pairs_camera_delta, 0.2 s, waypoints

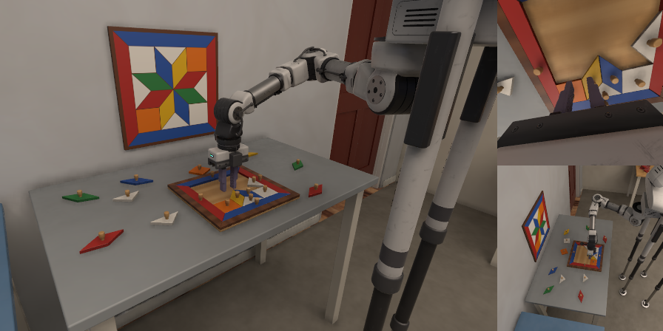R -61 60 876, -4 92 38, 78 -21 59, 26. Base. Camera 449, 3 -92 -38

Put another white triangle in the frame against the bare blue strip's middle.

position x=+0 y=+0 z=+0 | base forward=+3 left=+33 turn_left=-0.1
